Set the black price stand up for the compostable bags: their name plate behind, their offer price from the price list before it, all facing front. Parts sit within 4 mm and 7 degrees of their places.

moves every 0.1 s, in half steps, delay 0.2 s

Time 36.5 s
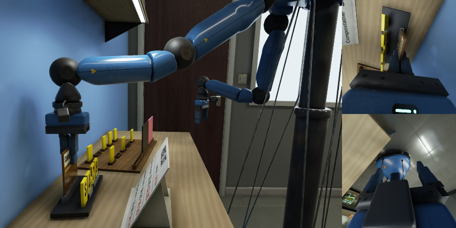C510 R547568585500600500552500585094e619523555 L435561394500600500401500487008e506485427

hold
hold
hold
hold
hold
L501494502
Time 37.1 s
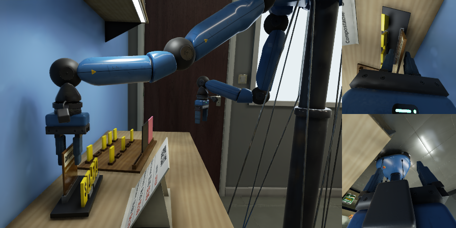C510 R547568585500600500552500585094e619523555 L435562394500600500401500487032e506486427

L503484501
L502466499
L502440499
L509434495
L525446487
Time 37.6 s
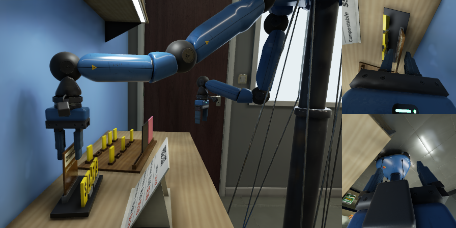C510 R547568585500600500552500585094e619523555 L435556394500600500401500487032e507487428

L549468473
L573492458
L581510453
L578520455
L559518467
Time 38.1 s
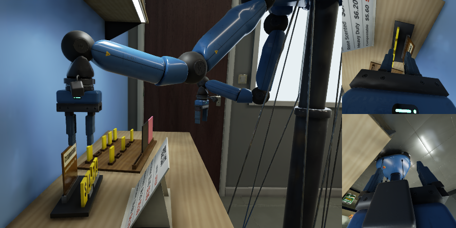C510 R546568585500600500552500585094e619523555 L445546388499600500401499487032e515496427

L534512482
L515506493
hold
hold
hold
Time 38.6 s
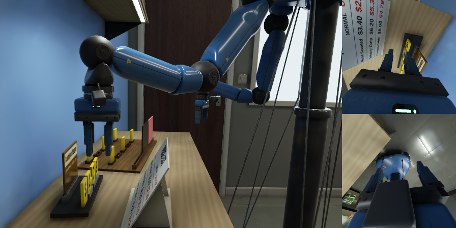C510 R547567585500600500552500585094e619523554 L459550381500600500401500487032e524502425

hold
L500500500
hold
hold
hold
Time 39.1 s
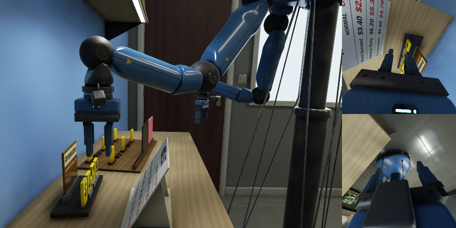C510 R547567585500600500552500585094e619523555 L459550381500600500401500487032e524502425

hold
hold
hold
hold
hold
hold
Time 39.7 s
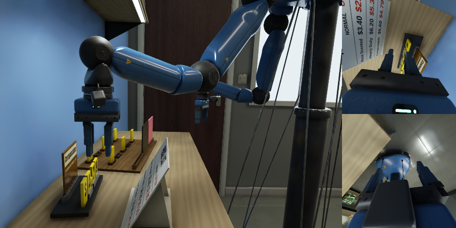C510 R547568585500600500552500585094e619523555 L458550381500600500401500487032e524502425

hold
hold
hold
hold
hold
